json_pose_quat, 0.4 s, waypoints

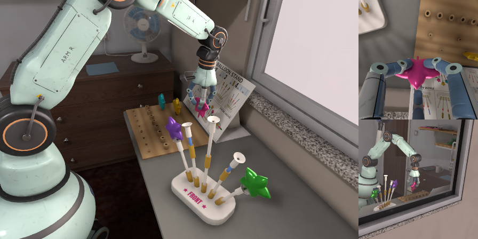R 500 -146 223, -4 7 -100, 79 61 1, 31, tips 0 -22 145, 18 10 145, -24 13 147. Base. Camera -148 -546 652, 66 51 -56, 62 -78 3
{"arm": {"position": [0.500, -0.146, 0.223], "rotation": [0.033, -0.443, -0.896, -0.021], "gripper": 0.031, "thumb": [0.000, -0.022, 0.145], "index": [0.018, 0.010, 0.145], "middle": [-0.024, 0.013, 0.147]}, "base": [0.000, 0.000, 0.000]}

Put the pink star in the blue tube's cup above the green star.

{"arm": {"position": [0.425, -0.282, 0.279], "rotation": [0.060, -0.368, -0.925, -0.075], "gripper": 0.016, "thumb": [-0.001, -0.016, 0.143], "index": [0.008, 0.010, 0.142], "middle": [-0.008, 0.005, 0.140]}}
